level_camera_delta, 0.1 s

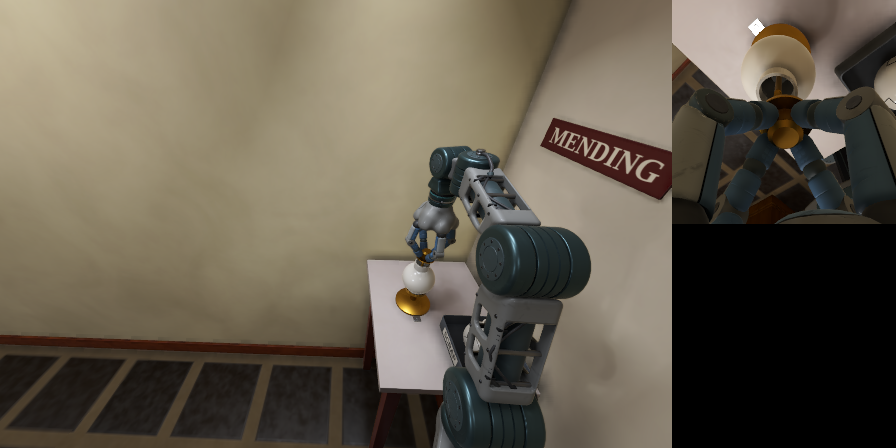R 258 455 531, 0 100 0, 6 0 -100, 22, tips 0 -20 156, 21 0 156, 0 21 156, -19 0 156. Base. Camera 693, 0 56 83, 100 0 0

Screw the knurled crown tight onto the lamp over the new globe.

R504503514500499500485t500513493i478500488m501476487r522500488 B500500500
